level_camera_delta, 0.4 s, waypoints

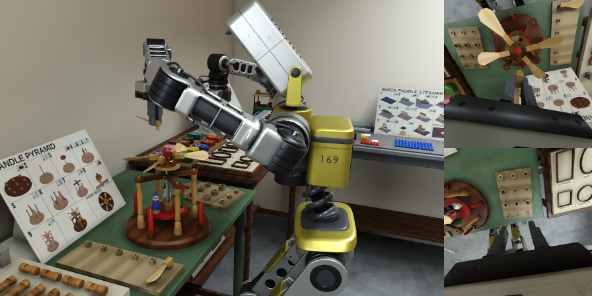R -10 350 1469, 0 100 0, 38 0 92, 44. L -194 293 1234, -3 100 3, -71 0 -71, 13. Base. Camera 642, 1 29 96, 100 -2 0

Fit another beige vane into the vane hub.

R500500500 L509548509500507500487 B500500500
